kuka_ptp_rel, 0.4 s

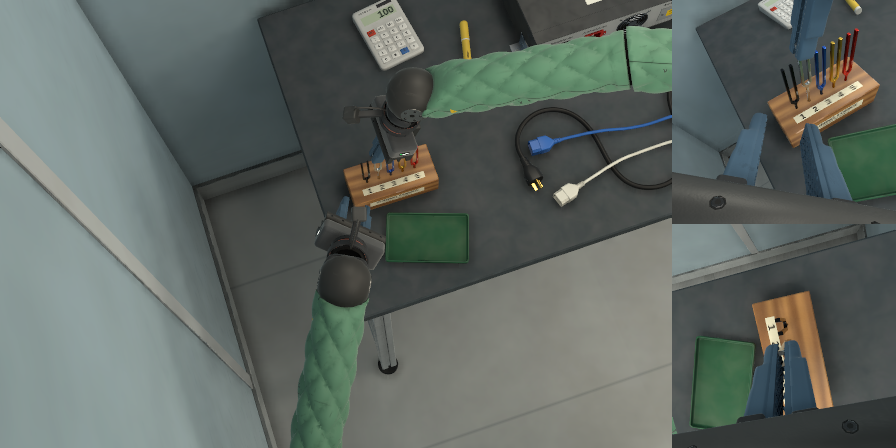R joints -38 132 31 96 -53 55 -20, 836 -404 165, 24 23 -94, 69 -72 0, 4. L joints 78 11 -64 92 68 -60 164, 822 -287 182, 33 -74 -58, -92 -12 -36, 30. Torso joints 514. Camera 475 179 1757, 22 -26 -94, -89 -45 -8

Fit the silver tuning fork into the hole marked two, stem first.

R: PTP_REL {A1 -0.23, A2 -0.01, A3 -0.12, A4 0.09, A5 -0.12, A6 -0.36, A7 0.00}
R: GRIP(0.0)
